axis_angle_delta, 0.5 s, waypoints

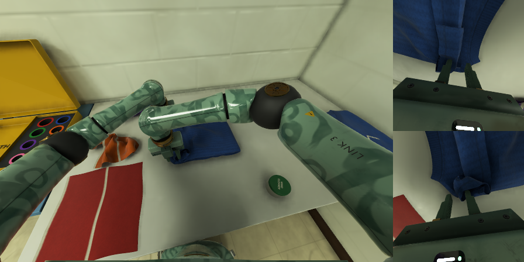R 439 91 842, 3 -12 -99, 21 -97 12, 32. L 644 134 842, 27 -11 -96, -22 96 -17, 32. Base. Head 0 49. Camera 173 0 1301, 66 0 -75, 0 -100 0

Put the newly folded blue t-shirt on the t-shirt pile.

right position: -0.5 2.9 1.9; rotation: 0.98 0.21 0.00 9.1
left position: -0.7 3.2 2.0; rotation: 0.98 0.22 -0.01 9.9
base: 0.0 0.0 0.0
head: -0.1 0.0
